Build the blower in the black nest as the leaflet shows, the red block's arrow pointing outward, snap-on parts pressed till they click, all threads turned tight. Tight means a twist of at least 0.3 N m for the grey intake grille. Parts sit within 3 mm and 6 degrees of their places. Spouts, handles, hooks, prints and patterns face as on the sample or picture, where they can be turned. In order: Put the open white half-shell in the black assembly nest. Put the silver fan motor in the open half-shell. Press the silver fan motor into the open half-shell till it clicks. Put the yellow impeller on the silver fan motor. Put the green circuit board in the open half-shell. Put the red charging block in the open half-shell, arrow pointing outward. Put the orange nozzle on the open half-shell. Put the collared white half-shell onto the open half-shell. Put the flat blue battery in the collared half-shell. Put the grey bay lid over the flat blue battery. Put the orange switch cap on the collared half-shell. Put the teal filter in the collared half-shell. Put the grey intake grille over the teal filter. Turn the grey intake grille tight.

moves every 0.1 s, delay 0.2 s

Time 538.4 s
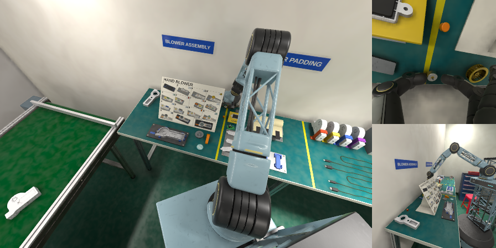C552 R573723472485597520402482511029t500473658i530625657m500525660r470624657e566566386

Rt500504500m500495500
Rm500495500
Rt500503500m500495500
Rt500499500m500499500
Rt500502498i500498502m500495497r500498501
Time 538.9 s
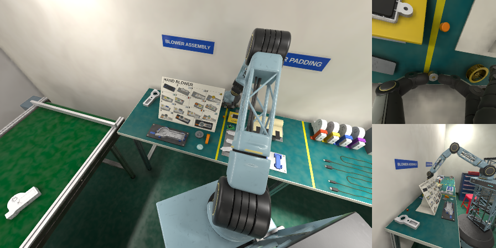C552 R573723472485597520402482511016t500478659i530625657m500517661r470624657e566566386

Rt500504497i500495505m500491495r500494505
Rt500507496i500493506m500489493r500493506
Ri500492506r500492506
Rt500508496i500492506m500487493r500492506
Ri500492506r500492506
Ri500492505r500492505
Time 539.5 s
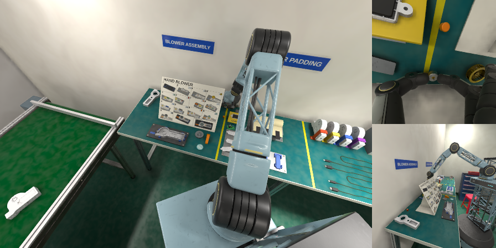C552 R573723472485597520402482511016t500477658i530615664m500517660r470614665e566566386

Ri500492505r500492505
R500497500i500492505r500492505
R500493500i500492505r500492505
R500483499i500492505r500492504
R500472499e490482491
